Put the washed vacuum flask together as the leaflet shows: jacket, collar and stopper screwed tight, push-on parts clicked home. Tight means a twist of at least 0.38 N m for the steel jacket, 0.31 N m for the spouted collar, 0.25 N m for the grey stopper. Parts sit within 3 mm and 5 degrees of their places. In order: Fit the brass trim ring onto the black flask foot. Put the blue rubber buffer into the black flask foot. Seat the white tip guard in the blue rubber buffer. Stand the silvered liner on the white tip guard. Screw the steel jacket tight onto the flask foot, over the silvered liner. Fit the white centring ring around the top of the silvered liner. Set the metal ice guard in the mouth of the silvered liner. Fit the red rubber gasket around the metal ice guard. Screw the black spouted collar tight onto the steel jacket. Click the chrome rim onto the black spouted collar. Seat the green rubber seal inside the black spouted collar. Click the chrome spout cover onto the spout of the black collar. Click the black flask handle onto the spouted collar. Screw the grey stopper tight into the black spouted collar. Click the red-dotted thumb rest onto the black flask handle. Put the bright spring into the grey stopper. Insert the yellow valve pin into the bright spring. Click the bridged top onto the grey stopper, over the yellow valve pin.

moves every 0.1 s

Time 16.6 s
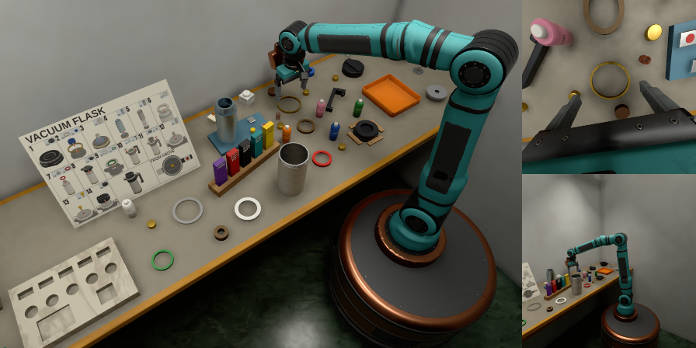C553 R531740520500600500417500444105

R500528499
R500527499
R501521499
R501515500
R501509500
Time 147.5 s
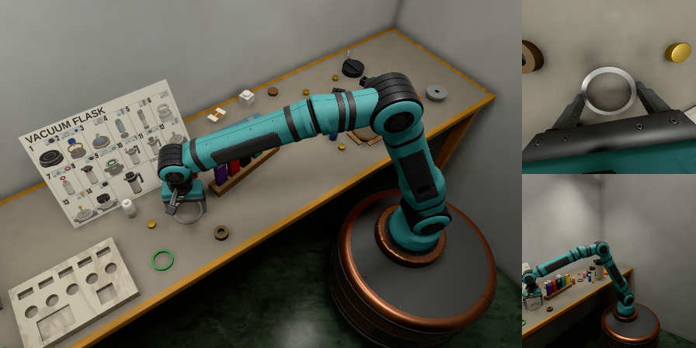C553 R448753403500600500400500494090

R501499500500499500490
R501499500500500500490
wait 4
R501495500
R501489500
R501477500
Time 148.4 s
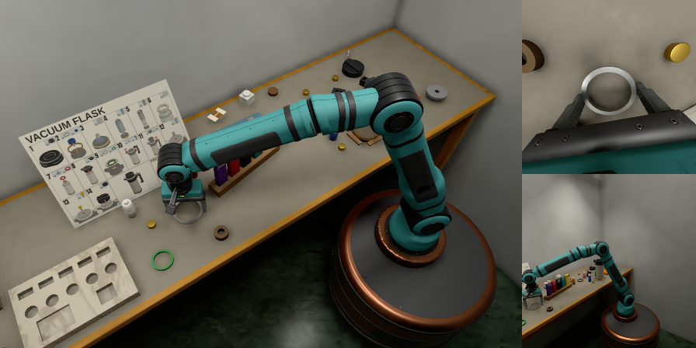C553 R448752404500600500400500493090

R502465500
R503452500
R505443501
R510438504
R517439508
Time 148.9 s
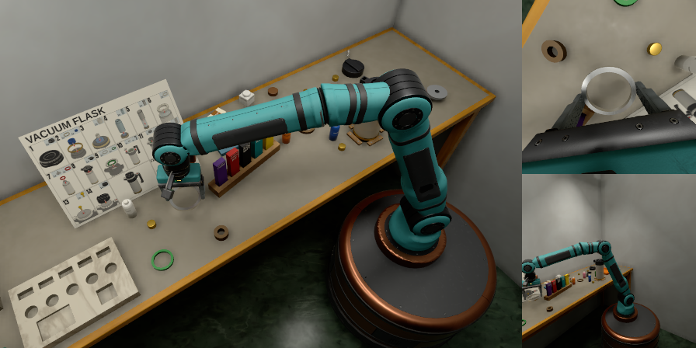C553 R449732404500600500400500493090

R528447515
R538454520
R547465525
R552472527
R555477529
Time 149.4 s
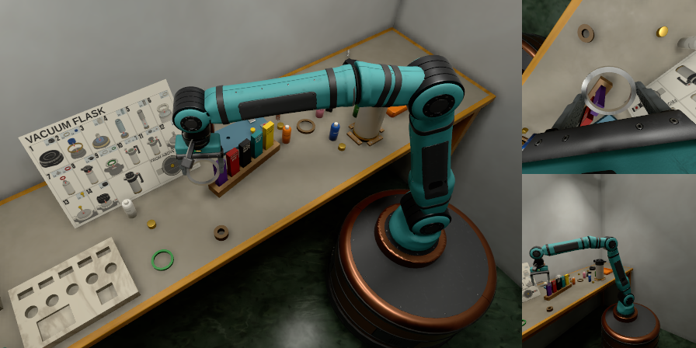C553 R465713413500600500400500493090

R556479530
R557481530
R557481530
R557482530
R557481530
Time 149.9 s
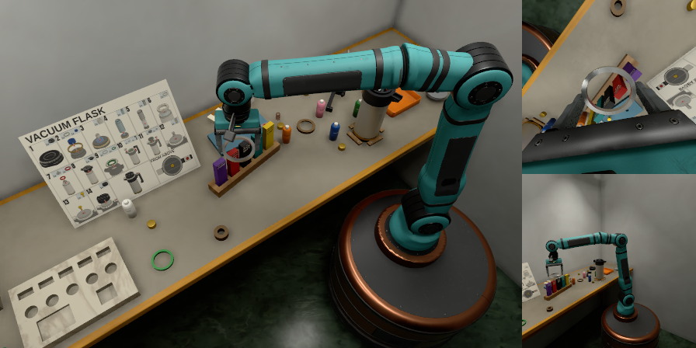C553 R490705427500600500400500493090

R557482530
R557483530
R557484531
R558486531
R558487531
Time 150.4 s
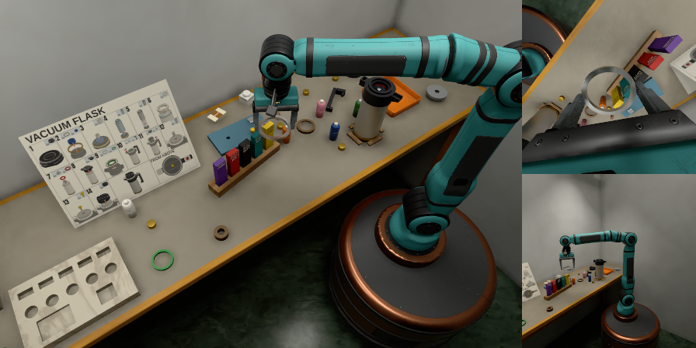C553 R515698441500600500400500493090

R558488531
R558490531
R559492531
R559493531
R558494531
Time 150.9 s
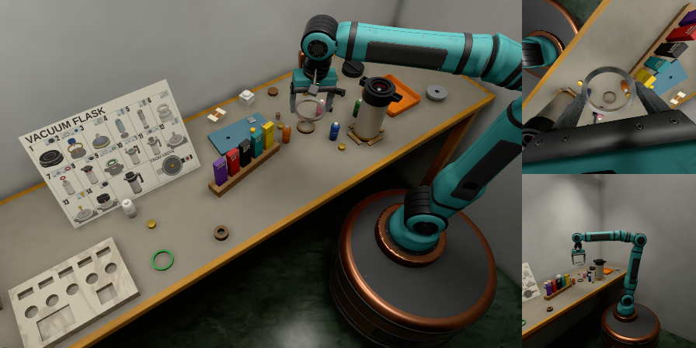C553 R541694455500600500400500493090

R558495532
R558496532
R559496532
R559496531
R559496532
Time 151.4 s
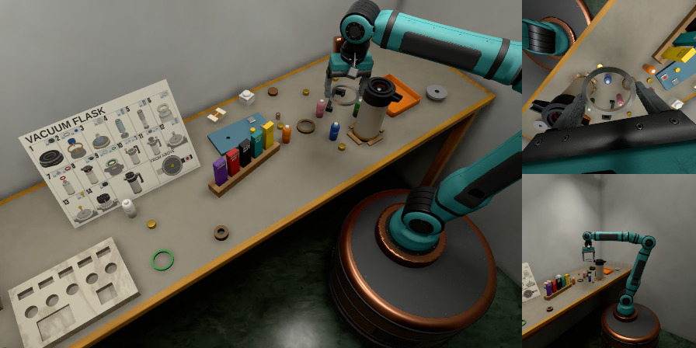C553 R566693469499600499400499493090

R558496532
R557497531
R555497530
R547501525
R536505520
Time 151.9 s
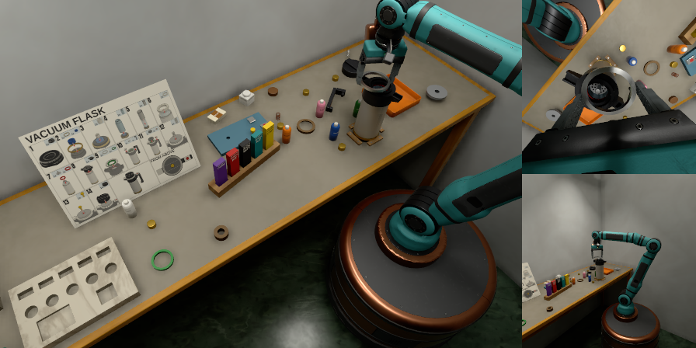C553 R591692482499600499400499493090

R521508512
R510508506
R503506502
hold
hold
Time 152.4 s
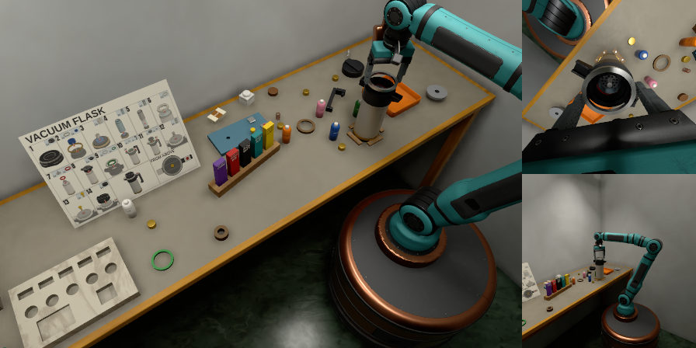C553 R597695485500600500400500493090

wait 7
R499500499
hold
hold
hold
hold
R501500499
R500502499
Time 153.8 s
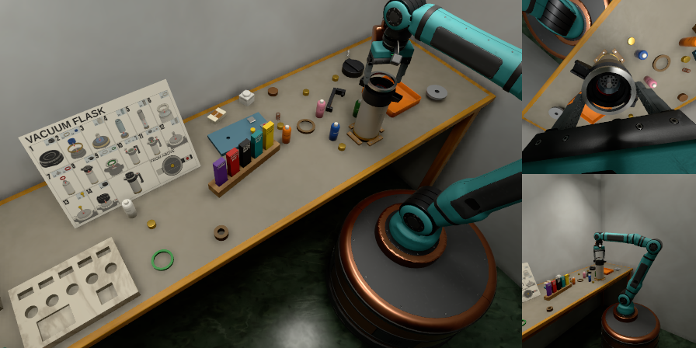C553 R596696485500600500400500493090

R500504499
R500506499
R500506499
R500506499
R500505499
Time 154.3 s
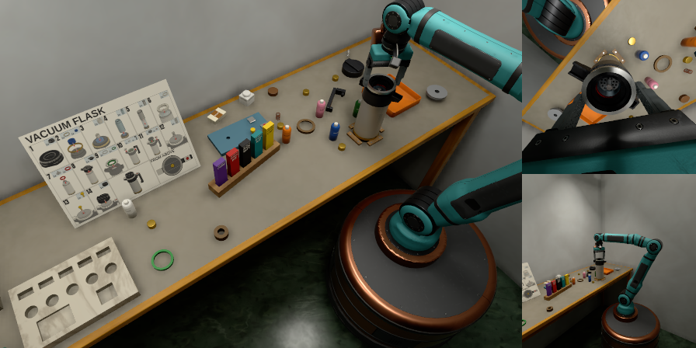C553 R596698485500600500400500493090

R501504499
R501502499500500500510
R500500500500500500509
R500499500
hold
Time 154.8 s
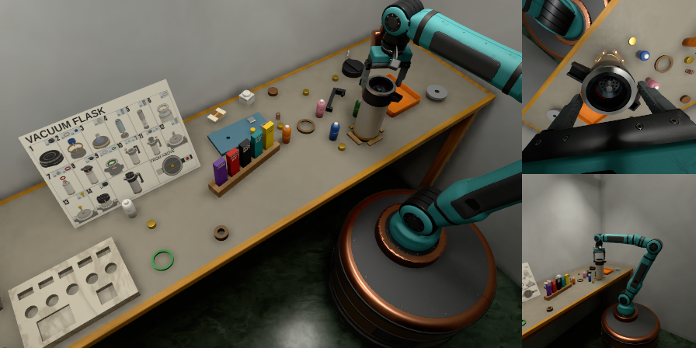C553 R596699485500600500400500493099

hold
hold
R500494499
R500491499
R500491499
hold
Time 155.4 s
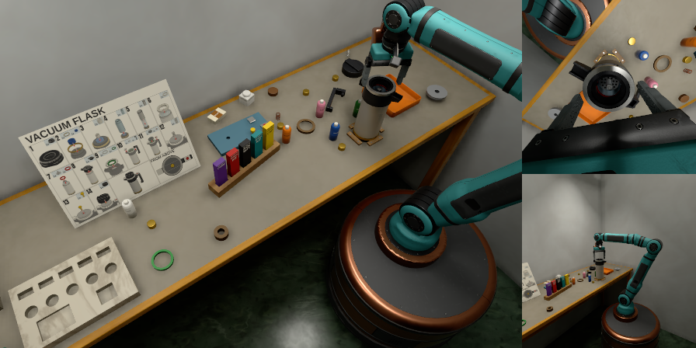C553 R596697485500600500400500493099

hold
hold
R500499499500500500478
hold
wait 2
R501500499
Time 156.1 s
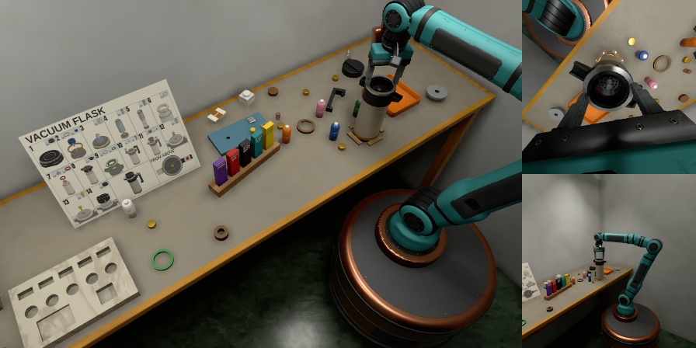C553 R596697485500600500400500493077

R501502499
R501504499
R500505500
R500505500
R500507500
R500509500
R500511500
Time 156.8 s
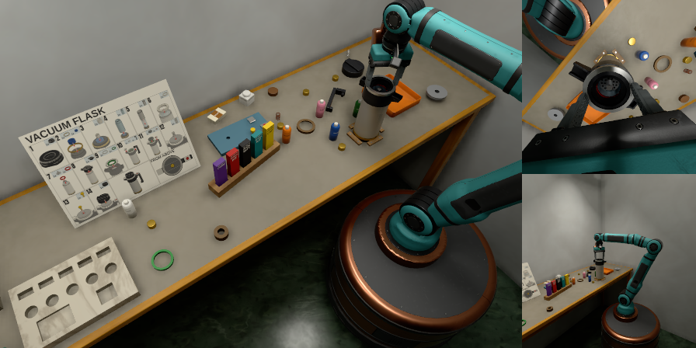C553 R596698485500600500400500493077

R500512500
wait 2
R500507500
R499502499
R495492496
R490481492500502500500
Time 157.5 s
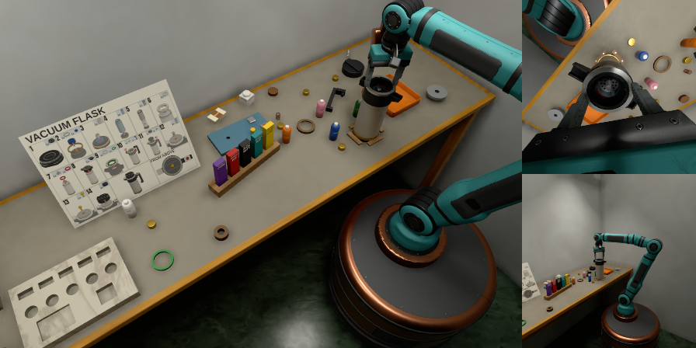C553 R595697484500600500400500494077

R480476484500504500500
R470480476500506500500
R459494468500507500500
R453505463500509501495
R450513461500509501500
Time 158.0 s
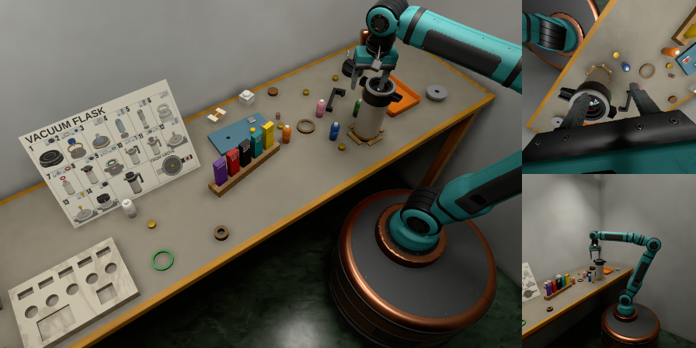C553 R580693472500600501400500504072

R449516460499510501500
R448516460499510500500
R448516459499510501500
R448516459499509501500
R449516459499509501500
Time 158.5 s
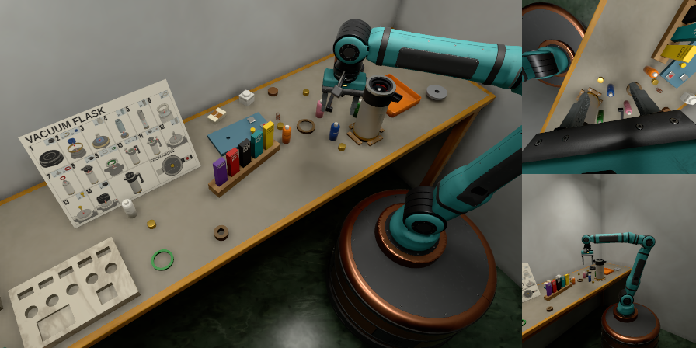C553 R557700455500600501402500519072

R449516460499510501500
R448517460499510501500
R448517459499510501500
R448516459499509500500
R449516460500509500500
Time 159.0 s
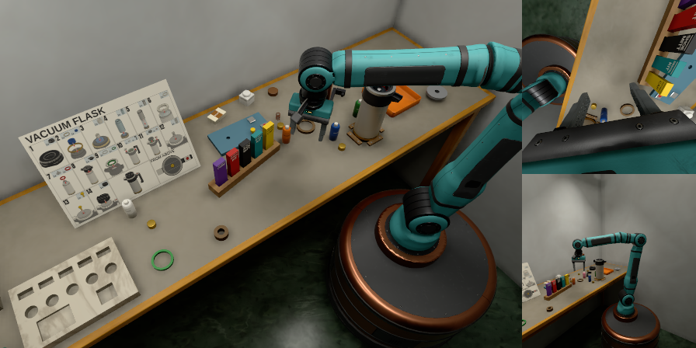C553 R534707437501600501406500533072

R449516460500510500500
R449516460499510501500
R449516460499510501500
R449516460499509501500
R449516460500509501500
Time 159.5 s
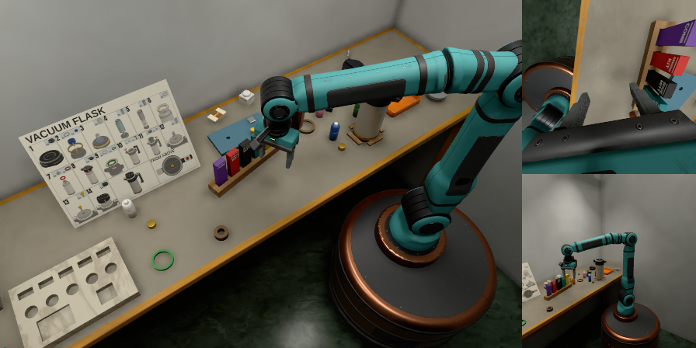C553 R511715420500600501411500547072

R449516460499510501500
R449516460499510501500
R449516461499510501500
R450516460500509500500
R449516461500509500500
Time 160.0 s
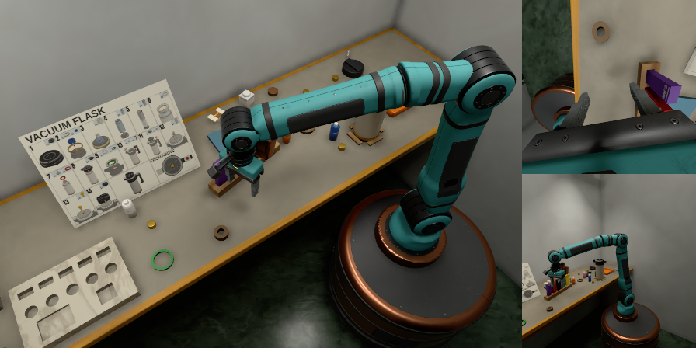C553 R488722402501600501419500559072

R449516460500510501500
R449516461499510501500
R450516461499510501500
R449516461499509501500
R450516460500509501500
